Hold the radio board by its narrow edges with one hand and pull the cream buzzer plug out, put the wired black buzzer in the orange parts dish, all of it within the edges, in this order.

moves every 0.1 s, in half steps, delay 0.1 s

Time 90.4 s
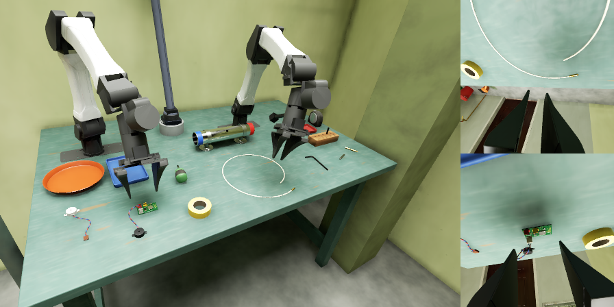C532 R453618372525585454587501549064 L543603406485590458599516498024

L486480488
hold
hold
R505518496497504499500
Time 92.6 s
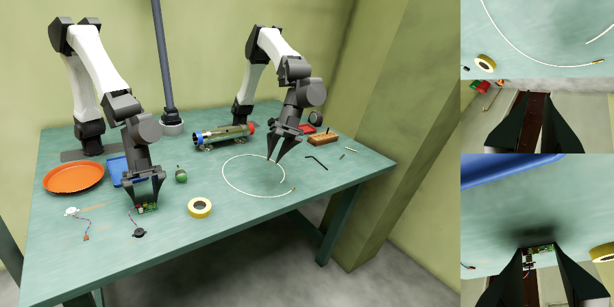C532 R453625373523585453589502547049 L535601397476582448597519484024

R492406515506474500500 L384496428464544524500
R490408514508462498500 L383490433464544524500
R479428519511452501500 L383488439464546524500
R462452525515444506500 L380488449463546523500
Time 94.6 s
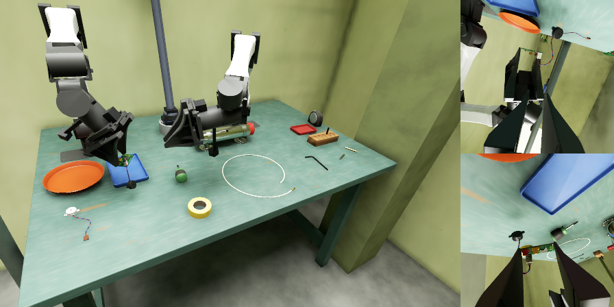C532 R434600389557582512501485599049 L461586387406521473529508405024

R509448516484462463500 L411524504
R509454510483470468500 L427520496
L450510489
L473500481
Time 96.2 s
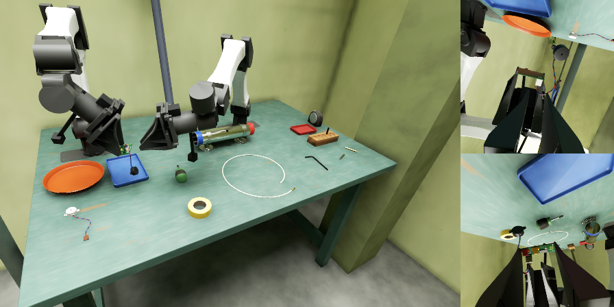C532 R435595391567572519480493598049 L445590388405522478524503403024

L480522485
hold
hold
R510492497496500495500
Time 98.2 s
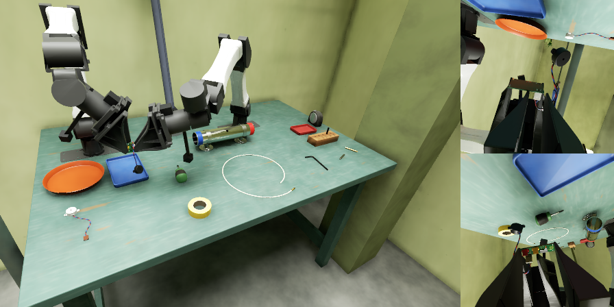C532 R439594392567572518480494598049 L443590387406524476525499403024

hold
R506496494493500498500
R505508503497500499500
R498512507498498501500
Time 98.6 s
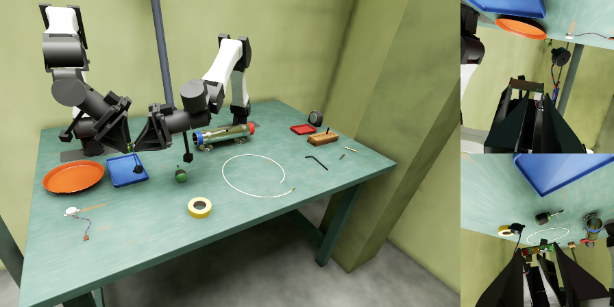C532 R439594392567572518480494598049 L443590387406524476525499403024

R492514513501498502500
R490512514
hold
hold
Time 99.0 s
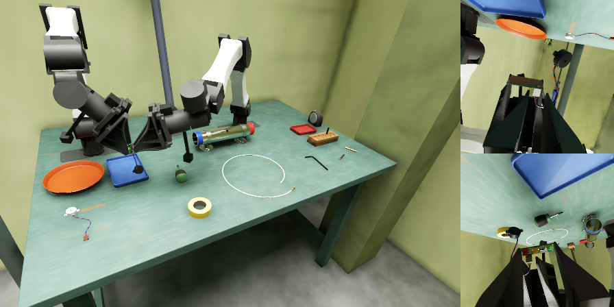C532 R439595393567572519480493598049 L443590387406524476525499403024

hold
hold
hold
hold
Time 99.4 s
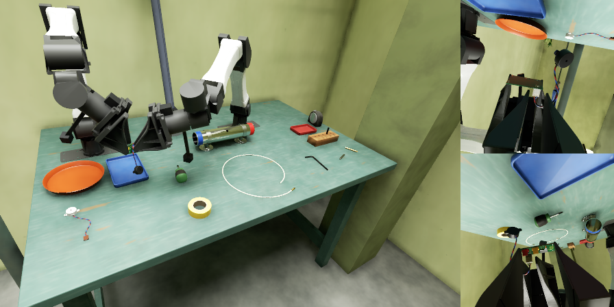C532 R439595393567572519480493598049 L443590387406524476525499403024

hold
hold
hold
L498516492501500497476
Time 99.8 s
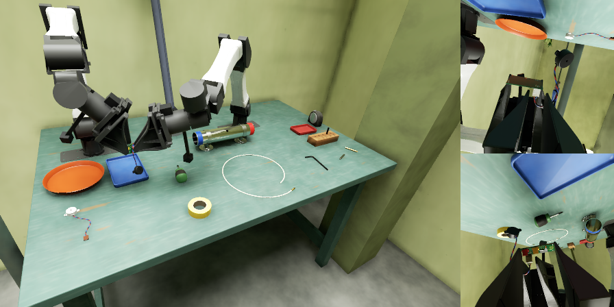C532 R439595393567572519480493598049 L443590387406524476525499403024

hold
hold
hold
hold
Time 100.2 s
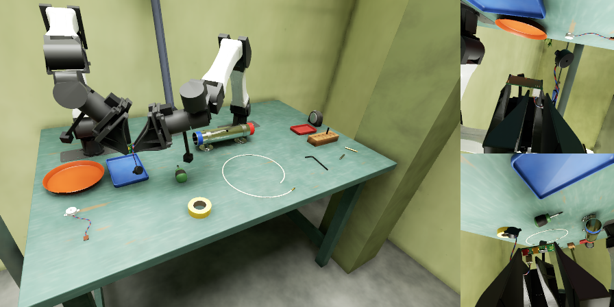C532 R439595393567572519480493598049 L443590387406524476525499403024

hold
hold
hold
hold
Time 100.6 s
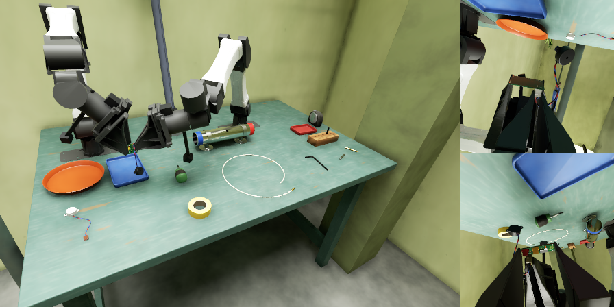C532 R439595393567572519480494598049 L443590387406524476525499403009

hold
hold
R493508511503498503500 L496494493496500499500
R494518513509500508500 L493460498489502504500
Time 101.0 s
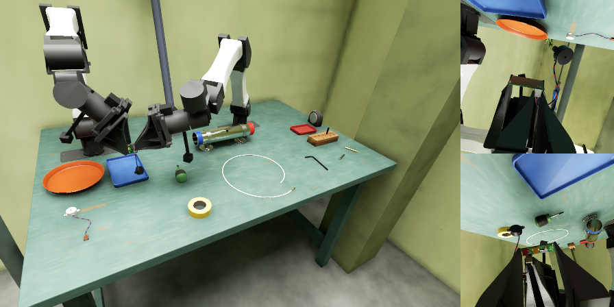C532 R439595393567572519480494598049 L443590387406524476525499403009

R490524514512502511500 L490436501484504507500
R486530515513502515500 L486420502478506509500
R482536514514504517500 L484404503474508511500
R478540516514504518500 L480390504471510514500
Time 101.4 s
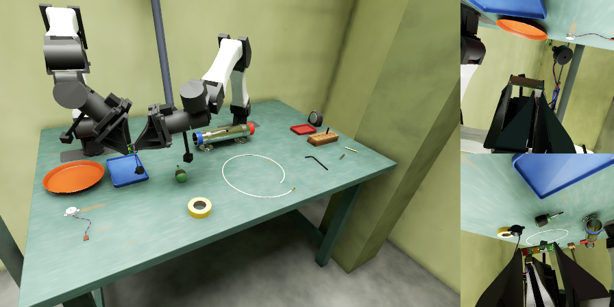C532 R439595393567572519480493598049 L443590387406524476525499403009

R476542516515504520500 L479378507467512515500
R472544518516504522500 L477368507465514516500
R472544518 L478364509463514516500
R472538518513504521500
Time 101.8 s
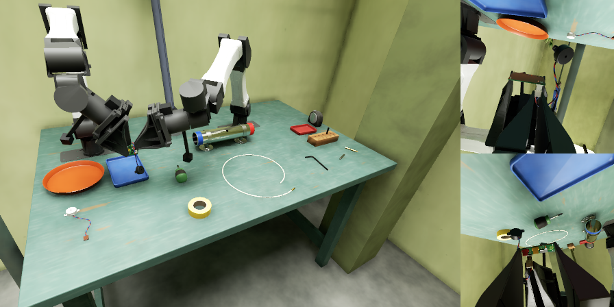C532 R438597393565573521480490597049 L442588387405522477523498403009

R481524513 L485394507
hold
hold
hold
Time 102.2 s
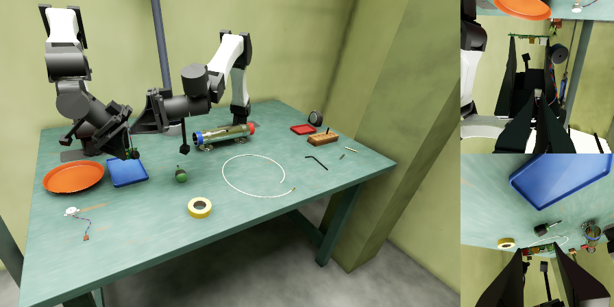C532 R437600394562575522481487597049 L441578388404517477521490403009

hold
R489512510 L494460508
R489502506507498502500 L511478515496506501500
R485496501506496500500 L533498523502506499500
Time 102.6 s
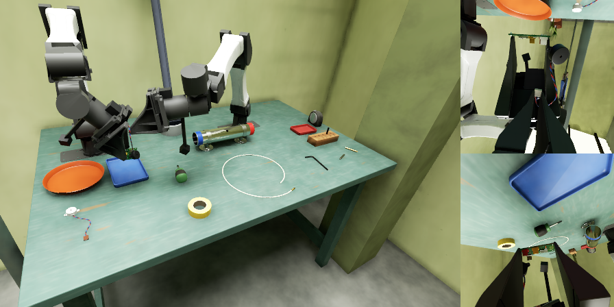C532 R437600394562576522482487597049 L441578388404517477521490403009

R474500483501500502500 L562504530504504499500
R464506466494506508500 L588506537508502498500
R467516452490516516500 L602504536511496496500
R475530449491524524500 L593496535514492498500
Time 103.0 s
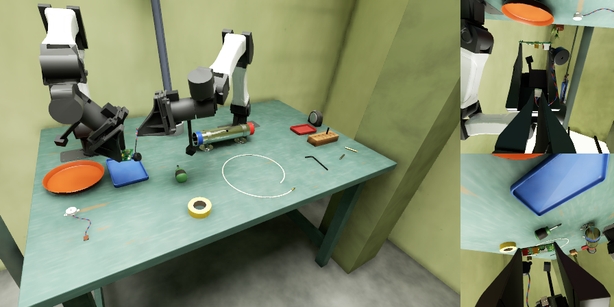C532 R433601393561576522484485598049 L448582390404518478521493402009

R487540447492534532500 L557496540520490498500
R499544446492544534500 L518504549530490496500
R509544449492552534500 L490514554539490496500
R514542453493556532500 L474522555546486493500
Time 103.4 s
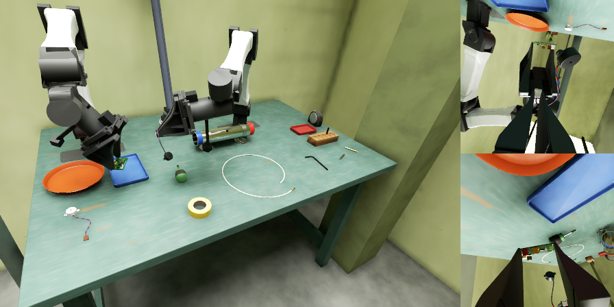C532 R432604387554583513496487599049 L457582393406521475525500403009

R517540455493562530500 L464526558550484492500
R520538451492564526500 L462522559550484492500
R524536452488566521500 L466518557550482492500
R529534455487568517500 L472514555547480491500
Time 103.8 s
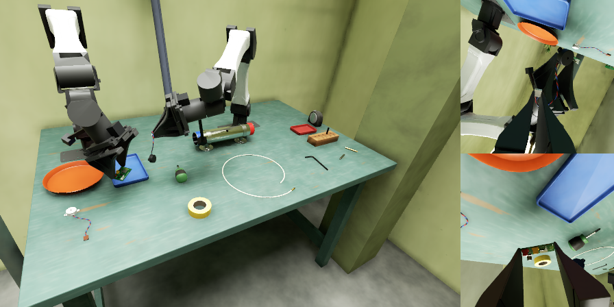C532 R435608382545589500519491598049 L452587399407529476530519406009

R533530458485568511500 L476512556547478491500
R537528458484570507500 L475512559547476491500
R541526457484570503500 L473510559547476491500
R543524459484570501500 L471508560547474489500
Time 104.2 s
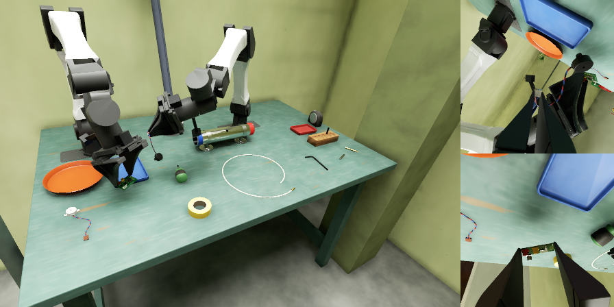C532 R440612377537591482547499588049 L447590407410538476538537415009

R546524460482570497500 L471506558547472489500
R547522464483568493500 L471504558544470488500
R548520467482568489500 L472502557542468488500
R551522469480566485500 L474500555542466488500
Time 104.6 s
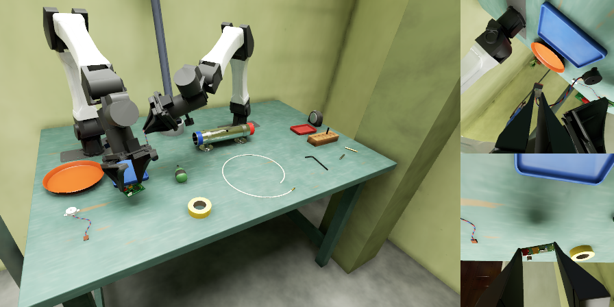C532 R446613374532589468566503575049 L442591412414545476546548426009

R554524472482562483500 L472498551538462488500
R556528473483556480500 L471498545536460488500
R546542481486548482500 L469498542532456489500
R530556488491538486500 L468496538528456489500
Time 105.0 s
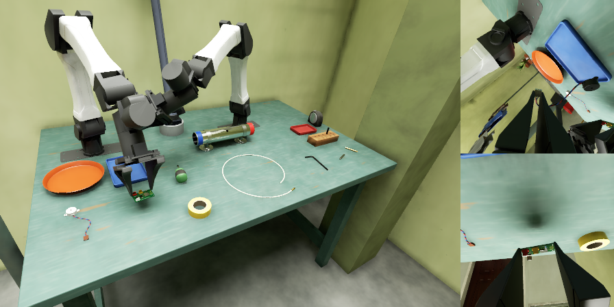C532 R454616371529584454583502556049 L435592419420554472558557442009

R510568497496528493500 L466488530523456493500
R497570503500518500500 L463478523515458495500
R493558504501512502500 L461460511507464502500
R497544503 L463444497498472507500
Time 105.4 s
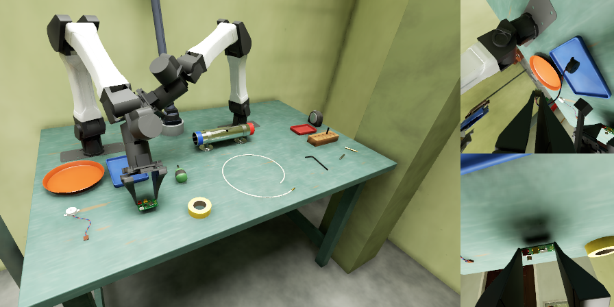C532 R454624372525584452588501548049 L430592423426559467567560456009

R498530501498506501500 L473440490493478511500
R498524501
hold
hold
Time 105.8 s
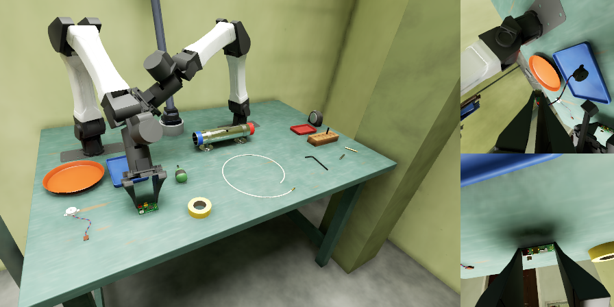C532 R455626371525583451588501547049 L427591424429560462571560463009

L490446489
hold
hold
hold
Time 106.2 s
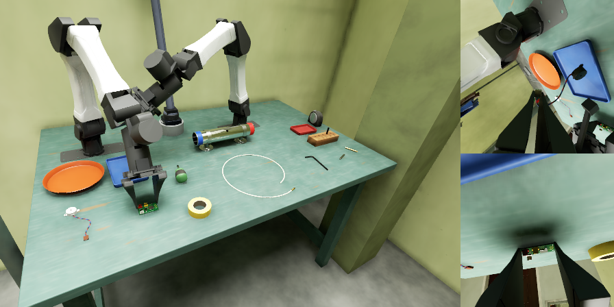C532 R455626371526583450588501547049 L427591423430559461571561464009

hold
hold
hold
hold
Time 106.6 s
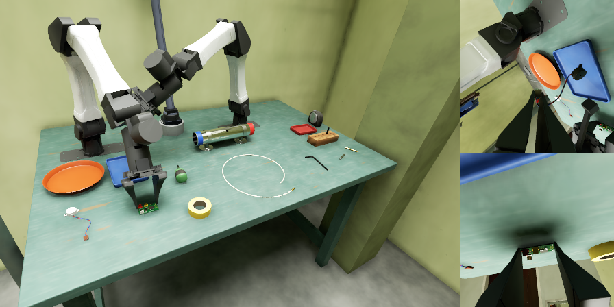C532 R455626371526583450588501547049 L427591423430559461571561465009

hold
R492520507504502505513 L491458492492498507500
R490516509 L491464492493498504500
R485502513506502506500 L491466492
